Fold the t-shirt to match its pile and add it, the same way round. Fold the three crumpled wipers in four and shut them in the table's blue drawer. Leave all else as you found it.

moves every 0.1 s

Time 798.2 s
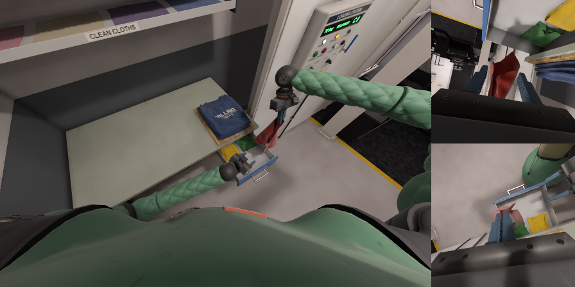C558 R584642370516592464409500459002e673574311 L551690344564550558433500574060e401675262 E500558

hold
hold
hold
hold
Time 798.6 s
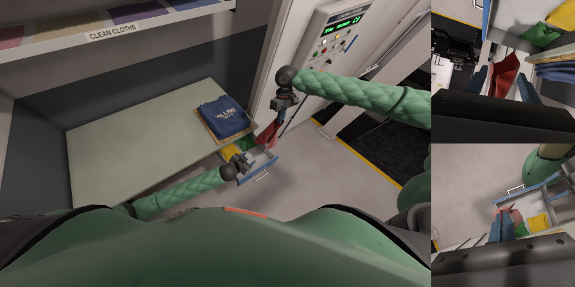C558 R584642370516592464409500459002e673574311 L551690344564550558433500574060e401675262 E500558

hold
hold
hold
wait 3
L502499500501501499494
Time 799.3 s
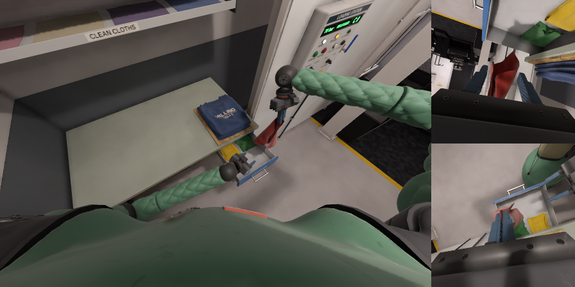C558 R584642370516592464409500459002e673574311 L551690344564550558433500574060e401675262 E500558

L506500502502502498500
L511501505503503496500
L515502507504504495495
L519503509504504495500e512500515
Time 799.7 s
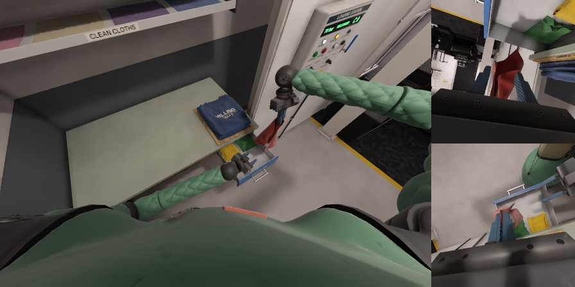C558 R584642370516592464409500459002e673574311 L556691346569545557436500577048e403675264 E500558

L521503510505504495495e515500516
L522503510504504495500e517501515
L521503510504504495495e518501514
L521502510504503495500e518501514
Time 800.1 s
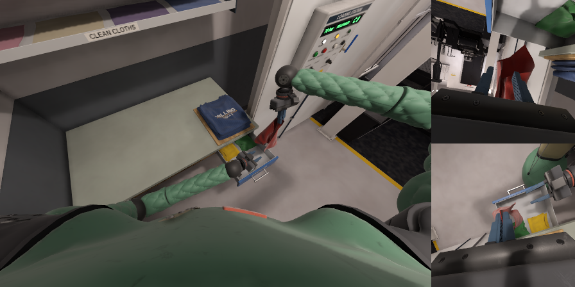C558 R584642370516592464409500459002e672574311 L565693351575536556440500580038e409676268 E500558

L518502509503503495495e517501513
L516501509502502496500e517501511
L514501509502501497495e517500511
L514501509502501498500e518500511
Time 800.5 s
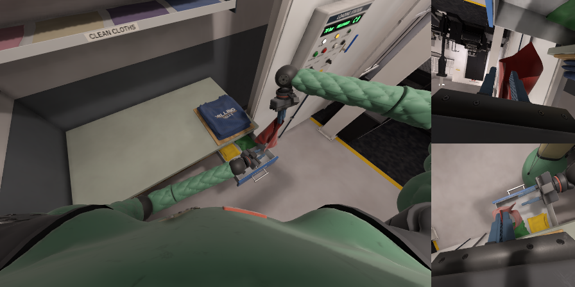C558 R584641370516592464409500459002e672574311 L572694354578530555442500582028e415677271 E500558

L515501509501501498500e519501510
L514500509501500498500e518500510
L513500508501500498496e517500510
L511500507
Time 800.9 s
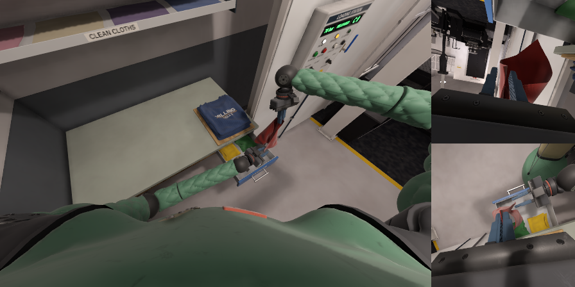C558 R583642370516592464409500459002e672574311 L579695359579527555443500582024e422677273 E500558

L509500505501501499500
L507499504
L504499502501500499500
hold
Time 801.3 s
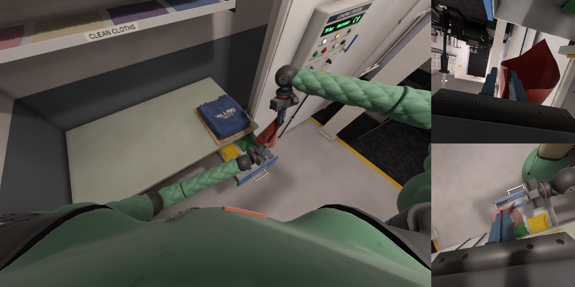C558 R583641369516592464409500459002e672574311 L582695361580525554444500583024e425677274 E500558

hold
L499499499
hold
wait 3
L499498499500500500495
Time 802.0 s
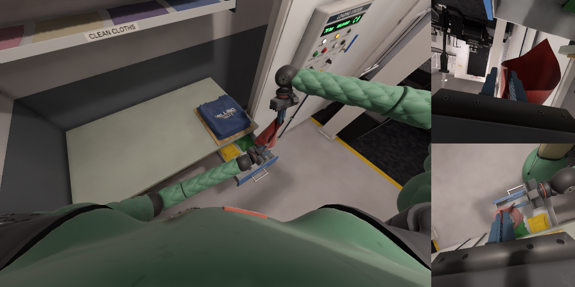C558 R583641369516592464409500459002e672574311 L582695361580525555444500583024e425677274 E500558

hold
L499498500500500499495
L499499500501500499496
L499499499501500500495
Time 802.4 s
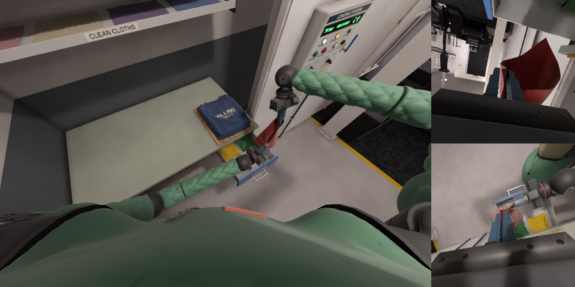C558 R583641369516592464409500459002e672574311 L582695362580524555444500583015e426677274 E500558

L499499499500500500495
L498498500500500500495
hold
L499498499500500500497
